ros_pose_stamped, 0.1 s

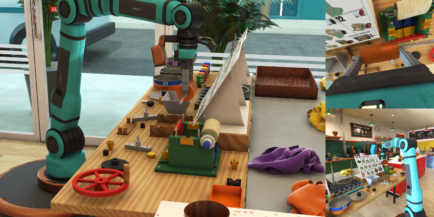R 629 -345 1011, 1 0 -100, -6 -100 0, 100. Base. Camera 762 -1933 1414, -13 95 -30, 99 14 1
pose: {position: {x: 0.6290, y: -0.3452, z: 1.0106}, orientation: {x: -1.000, y: 0.028, z: -0.004, w: 0.001}}
gripper: {position: 0.0996}
base: {forward: 0.0000, left: 0.0000, turn_left: 0.000}

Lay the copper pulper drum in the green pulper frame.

pose: {position: {x: 0.6399, y: -0.4038, z: 0.9959}, orientation: {x: -1.000, y: 0.029, z: -0.004, w: -0.002}}
gripper: {position: 0.0896}
